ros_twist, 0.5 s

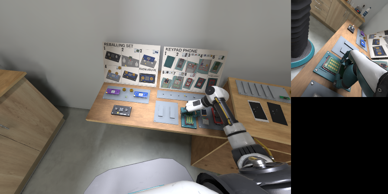R 393 -367 17, -5 1 -100, 32 95 -1, 25, tips 17 19 107, 16 73 108, 6 44 65, -10 42 58, -22 41 53. Base. Camera 66 -21 701, 61 -12 -78, -20 -98 0

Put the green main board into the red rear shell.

twist: {linear: {x: 0.000, y: 0.000, z: -0.007}, angular: {x: 0.00, y: 0.00, z: 0.00}}
gripper: {position: 0.009}
thumb: {thumb_x: -0.002, thumb_y: -0.001, thumb_z: 0.000}
index: {index_x: -0.002, index_y: 0.002, index_z: 0.001}
middle: {middle_x: 0.000, middle_y: 0.000, middle_z: 0.000}
ring: {ring_x: 0.000, ring_y: 0.000, ring_z: 0.000}
little: {little_x: 0.000, little_y: 0.000, little_z: 0.000}
cmd_vel: {linear: {x: 0.000, y: 0.000}, angular: {z: 0.000}}
